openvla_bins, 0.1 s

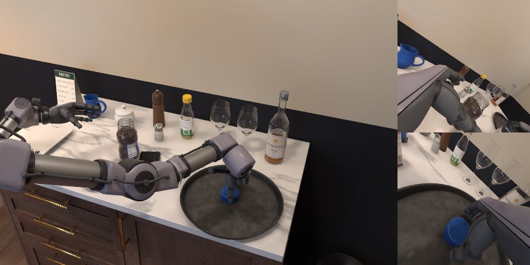R 110 197 1240, -2 86 51, 11 -50 86, 83, tips 15 2 124, 25 101 125, 5 99 126, -15 91 122, -37 88 109. L -413 -56 1357, 93 36 -10, -29 54 -79, 96, tips 15 13 123, 26 -106 124, 5 -106 125, -16 -106 122, -39 -99 105. Base. Camera 1803, 1 -83 -56

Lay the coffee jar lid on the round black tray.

128 117 118 128 128 128 255 128 126 128 128 130 128 128 129 128 128 131 128 128 130 127 128 128 128 128 128 128 255 128 128 128 128 128 128 128 128 128 128 128 128 128 128 128 128 128 128
